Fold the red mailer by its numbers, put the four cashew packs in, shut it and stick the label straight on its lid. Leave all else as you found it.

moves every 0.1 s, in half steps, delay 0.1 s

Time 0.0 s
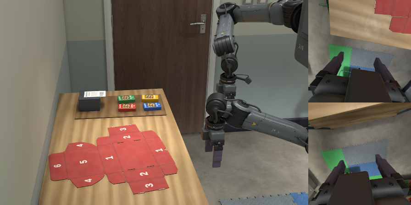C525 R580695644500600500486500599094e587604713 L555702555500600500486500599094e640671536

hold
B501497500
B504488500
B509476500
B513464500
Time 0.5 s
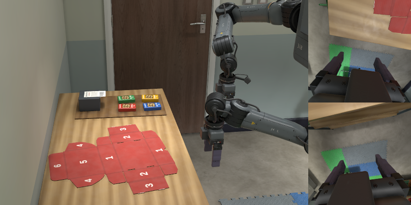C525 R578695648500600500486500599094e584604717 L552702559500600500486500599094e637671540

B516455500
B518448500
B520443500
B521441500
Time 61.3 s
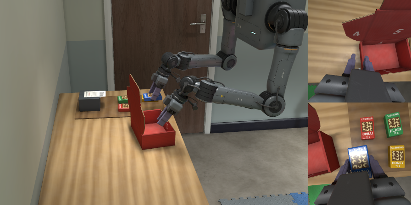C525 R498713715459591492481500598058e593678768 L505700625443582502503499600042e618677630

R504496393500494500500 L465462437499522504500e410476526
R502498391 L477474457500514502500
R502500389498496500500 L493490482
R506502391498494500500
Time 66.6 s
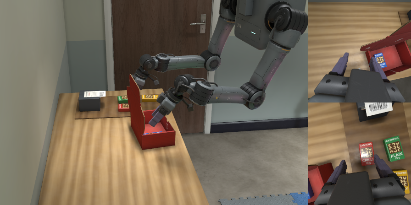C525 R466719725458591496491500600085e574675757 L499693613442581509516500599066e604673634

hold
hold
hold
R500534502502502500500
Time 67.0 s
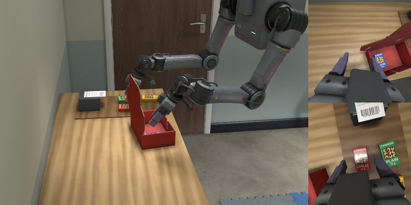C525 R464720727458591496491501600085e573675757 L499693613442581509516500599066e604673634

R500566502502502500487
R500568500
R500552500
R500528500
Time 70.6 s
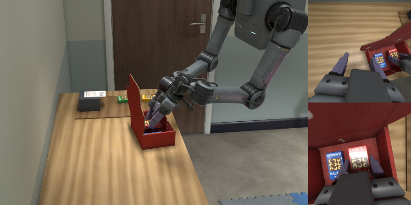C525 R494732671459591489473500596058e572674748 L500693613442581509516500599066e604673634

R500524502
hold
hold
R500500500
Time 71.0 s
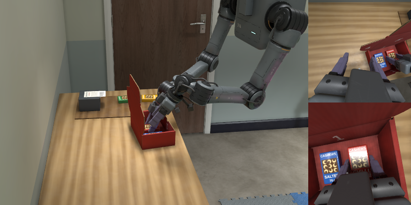C525 R494735671459591489473500596066e572674748 L499693613442581509516500599066e604673634

hold
R500492500
R502452500
R504410503
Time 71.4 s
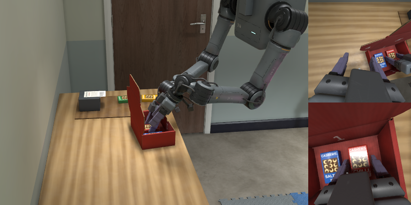C525 R495731671459591489473500596069e572674749 L500693613442581509516500599066e604673634

R503396515500502500500
R504406533500504498516
R502440565500506498500
R499476595500508500500
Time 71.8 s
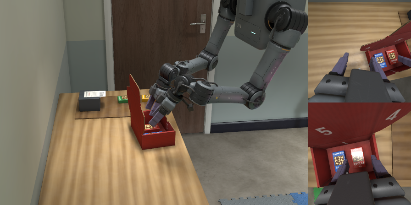C525 R495712679459591489476501597069e574675755 L499693613442581509516500599066e604673634

R498498609502508500500
R496508611502508500500
R494510609500508500500
R496510609500508500500
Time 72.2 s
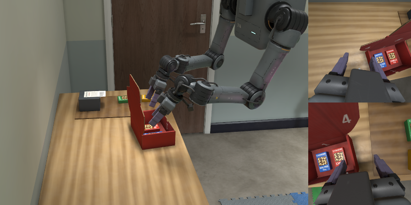C525 R495712703459591492482500598085e585677765 L499693613442581510516500599066e604673634

R498512609500508500500
R498514609502510500500
R498516608502510500500
R498514608500508500500
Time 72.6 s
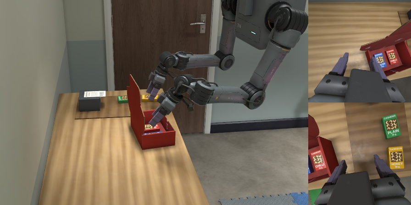C525 R494715728458591495488500599085e599679766 L499693614442581510516500599066e604673634

R498516608500508500500
R499518606502508500500
R499516606502508500500
R499512595500508500500
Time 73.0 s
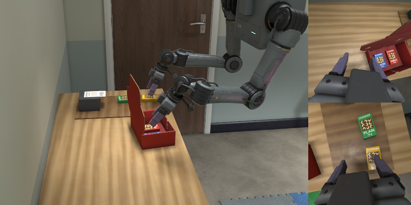C525 R494719751458591497494500600085e607679756 L500693614442581510516500599066e604673634

R500508555
hold
R500500502
hold
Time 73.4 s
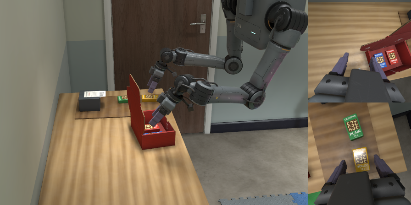C525 R494720758458591498496500600085e607679753 L500693613442581509516500599066e604673634

R500506500e503500517
R500534500e505500525
R500564502500500502487e508500524
R500568500500500502500e505500517
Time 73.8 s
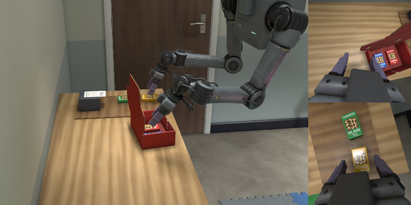C525 R494727759458591498496500600085e608679757 L499693614442581510516500599066e604673634

R500554498
R500528498500498500500
hold
hold
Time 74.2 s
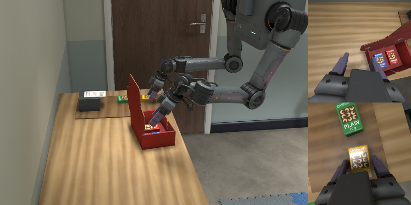C525 R494735759458591498495500600072e608679758 L500693613442581509516500599066e604673634

R500500500500500500484
hold
hold
hold
R500492498500500500497
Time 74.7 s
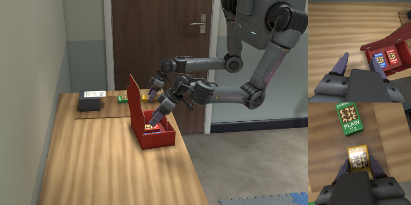C525 R494735758458591498495500600058e608679758 L499693613442581509516500599066e604673634

R500456488
R501420474500498500500
R502418445500496500500
R503436419500494500500
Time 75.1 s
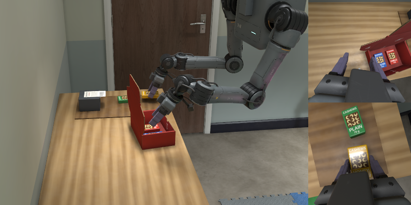C525 R494723754457590497494500600058e608679757 L500693614442581509516500599066e604673634

R504460403500492500500
R503476397500492500500
R506482393500494500500
R506484393500494500500
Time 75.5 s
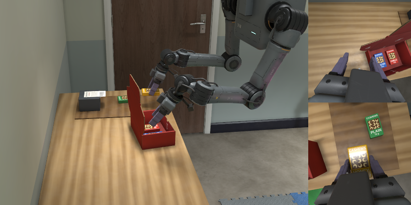C525 R495715733458591496489500599058e601678767 L500693613442581509516500599066e604673634

R506488391500492500500
R506492391498492500500
R506496391498492500500
R506498391500492500500
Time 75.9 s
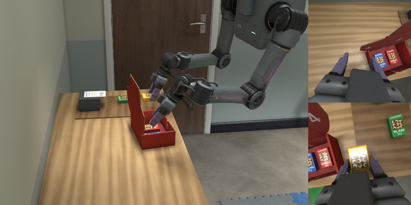C525 R497712709458591493484500599058e587677769 L499693613442581509516500599066e604673634

R506500391500492500500
R506500391498494500500
R506500389498494500500
R506500391498492500500
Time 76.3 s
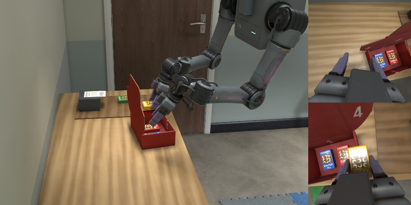C525 R498713685458591491479500598058e574675759 L500693613442581509516500599066e604673634

R506500391500492500500
R507502394500494500500
R505500395498496500500
R505500405
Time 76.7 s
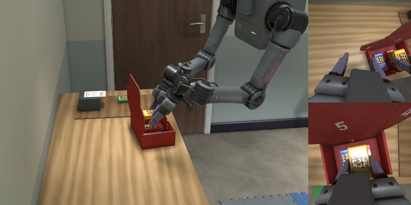C525 R499713661459591490474499597058e566671742 L499693613442581509516500599066e604673634

R505498442500498500500
hold
hold
hold
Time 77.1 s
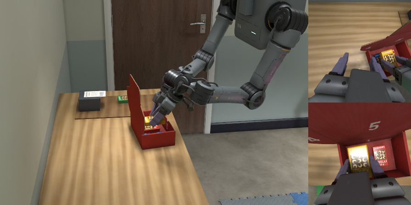C525 R500713650459591489473499596058e565669736 L500693613442581509516500599066e604673634

R500542498
R500580498
R502580502
R502558502498500500511
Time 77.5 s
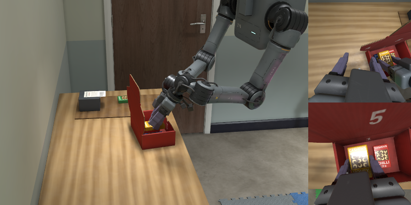C525 R500724650459591489473499596058e567670735 L500693613442581509516500599066e604673634

R500532500
R500510500
hold
R500492502
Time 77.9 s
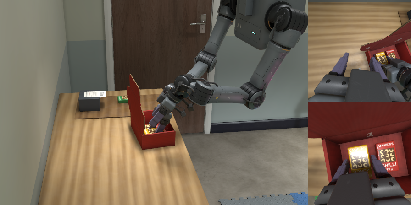C525 R500730650459591488473500596069e568670734 L500693613442581509516500599066e604673634

R502454502
R503416507
R495412529
R484430556
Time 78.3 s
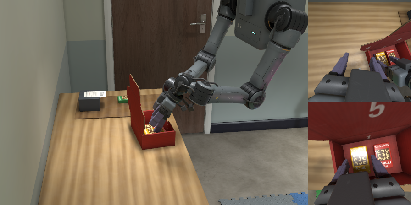C525 R500717652459590488473501596069e566671739 L500693613442581509516500599066e604673634

R473462580
R464490595502502500516
R461506599502504500500
R459508598500504500500
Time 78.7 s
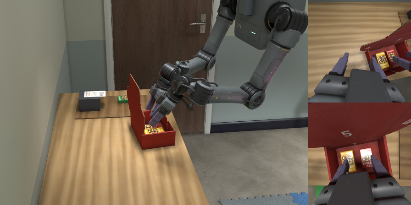C525 R494711670459591489474500597069e570674750 L500693614442581510516500599066e604673634

R459506598
R461506599500502500500
R462508597500504500500
R460508596
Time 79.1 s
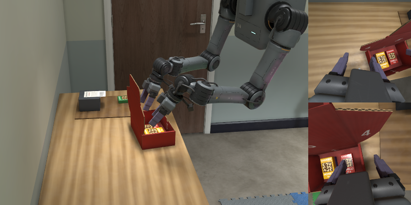C525 R485712692459591489476501597085e577676755 L500693614442581510516500599066e604673634

R459508598502502500500
R461508599502504500500
R460510596
R460512596500502500500
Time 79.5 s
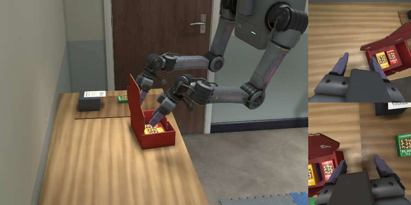C525 R476714714459591491478500598085e581677755 L500693614442581510516500599066e604673634

R462514597500504500500
R460514596e485496505
R459514598
R457512598502502500500
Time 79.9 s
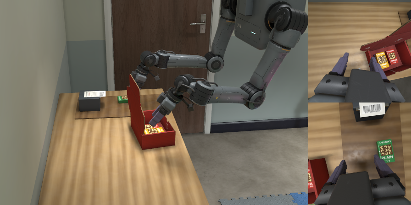C525 R468717735459591491480500598085e578676755 L500693613442581509516500599066e604673634

R461514590500504500500
R467512581
R481506549
hold
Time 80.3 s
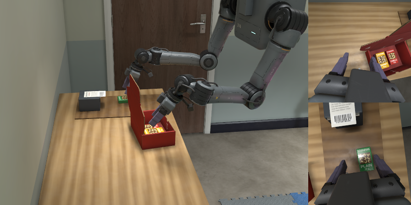C525 R460720754459591492481501598085e572674756 L499693614442581509516500599066e604673634

hold
R500500498
R500506502
R502534500
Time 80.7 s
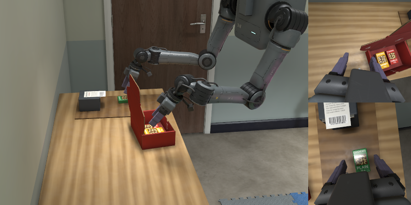C525 R459720755459591492481500598085e572674757 L500693613442581509516500599066e604673634

R506564499502500500487
R508568499
R506554501
R500528500
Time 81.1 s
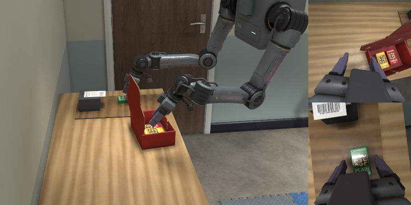C525 R461732755459591493481500598084e573675760 L500693613442581509516500599066e604673634

R500508500500498500500
hold
R500500500500500500484
hold
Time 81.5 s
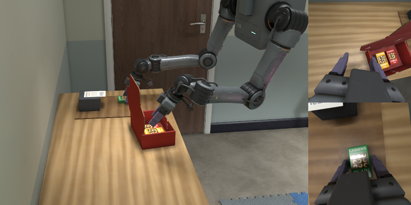C525 R461735755459591492481500598065e573675760 L499693614442581509516500599066e604673634

hold
hold
R500492498500500500497
R504458491
R510424477500498500500
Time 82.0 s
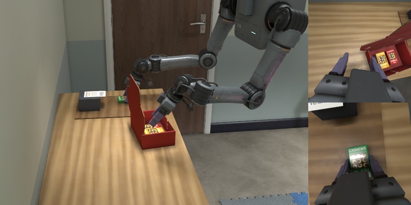C525 R461733754459591492481500598058e573675759 L500693613442581509516500599066e604673634

R522420455
R535438433500498500500
R542462418
R545478413500498500500
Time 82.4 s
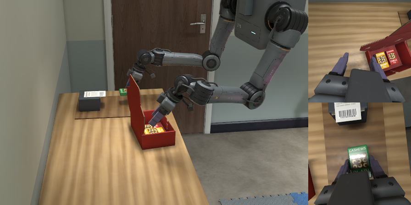C525 R467717743458591492480499598058e580677755 L499693613442581509516500599066e604673634

R545484413500496500500
R545486411
R543488408498496500500
R541490408
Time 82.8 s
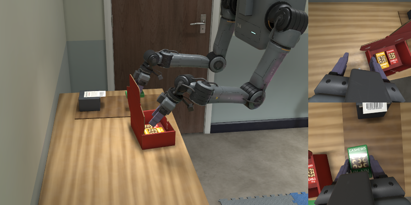C525 R477714723459591491478499597058e584678757 L500693613442581509516500599066e604673634

R538492405500498500500
R534494405500496500500
R530498404
R530500402
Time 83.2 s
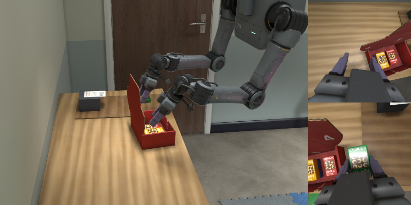C525 R485713702459591490475500597058e580677758 L499693614442581509516500599066e604673634

R528500402500496500500
R528502402
R528502405
R524502415
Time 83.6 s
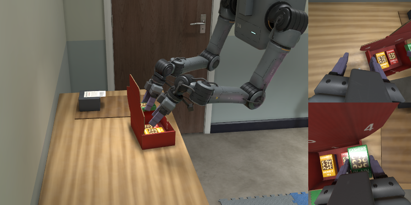C525 R491713680459591490474499596058e572674753 L500693613442581509516500599066e604673634

R514500448
hold
R502500502
hold
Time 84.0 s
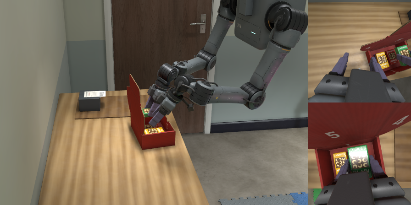C525 R494713671459591490474499597058e569673750 L500693613442581509516500599066e604673634

R500506500
R500540498498498500500
R502574498
R504576501
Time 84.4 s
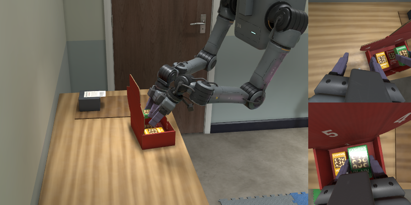C525 R494719671459591488473500596058e571674749 L499693613442581509516500599066e604673634

R504556501500498500511
R500530500
hold
hold
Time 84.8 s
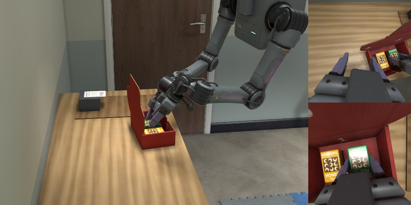C525 R495730671460591488472500596060e572674749 L500693613442581509516500599066e604673634

hold
hold
R502494500
R504458501
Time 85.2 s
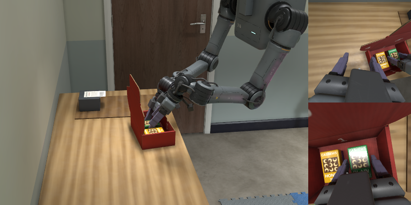C525 R495730671460591488472500596069e572674749 L500693613442581509516500599066e604673634

R506420503
R505404505498494502500
R502406511497488504500
R489416526495482505500
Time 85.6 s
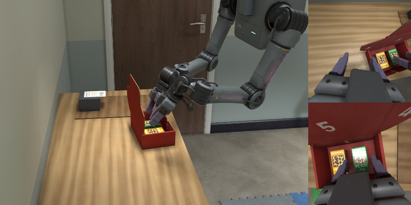C525 R496712672459590485469501595069e573675752 L499693613442581510516500599066e604673634

R477430538495478507500
R482460529497484506500
Re499500504
hold
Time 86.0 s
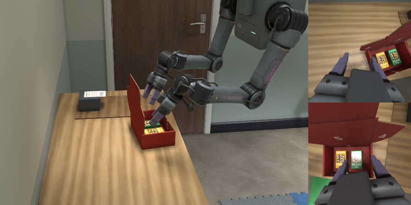C525 R493700678458588478457502590069e578676751 L500693614442581510516500599066e604673634

Re484496507
hold
Re483496503
R494498509500498500497
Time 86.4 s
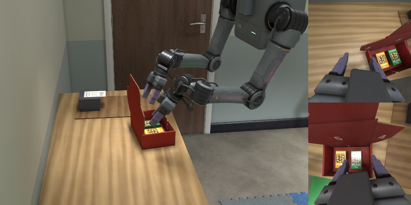C525 R493700678458588478457502590069e575675752 L499693614442581509516500599066e604673634

R470486539497488504500e510502492
R456480563495478507500e524506478
R447480576494476511500
R445482575496476511500
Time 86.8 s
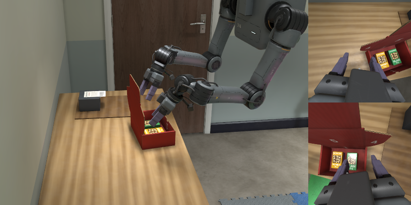C525 R485697688457585471447502585066e578676748 L500693614442581510516500599066e604673634

R446484573496476511500
R454486563496480509500
R475492536
R494498511500498502500
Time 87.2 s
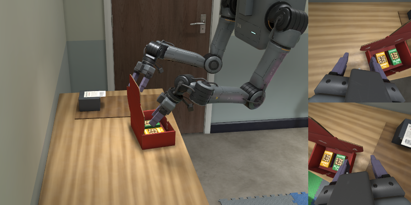C525 R475694702456581461434501575066e575674740 L499693614442581510516500599066e604673634

hold
hold
R482498456 L464500530
R473498416502502500500 L436502557
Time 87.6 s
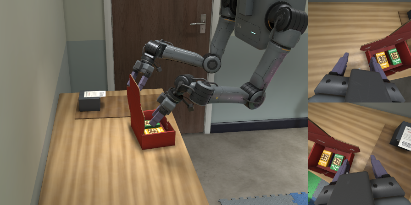C525 R475694701456581461434501575066e573674742 L499693614442581509516500599066e604673632

R492498433 L460500552
R524498472500504500500 L505500538500498500500
R549502489500516498500 L536502537500484500500
R558500482500528500500 L541500544500472502500
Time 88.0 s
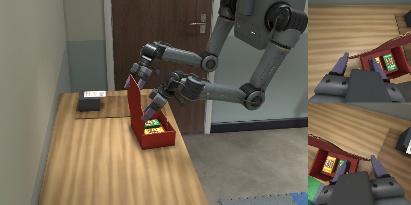C525 R475693690454581464437500578067e574675747 L494693624442581507513500599068e608674630

R554498461498534502500 L528498560502466502500
R543500453496536499460 L513498561502464500460
R519500475498536500460 L502500531502464500460
R502500498498534500460 L500498500502466502460
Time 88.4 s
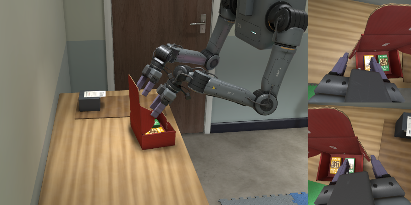C525 R485693684446581477460500592066e569673763 L499693635442581491486501599067e613673616

R499500508498522500500 L501498492500478500460
R502500502500508500461 L502500498500494500464
R500500500
R500500500500498500478 L500502500500500500482
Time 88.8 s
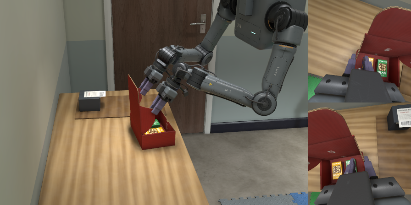C525 R485693685443581484474500596015e566671766 L500693634444581484473500596012e612672611

L498500500
R500500498500500502500 L500500500500500502500
R510504500496500511500 L509506504496500511500
R522510502494500521500 L519512508494502521500
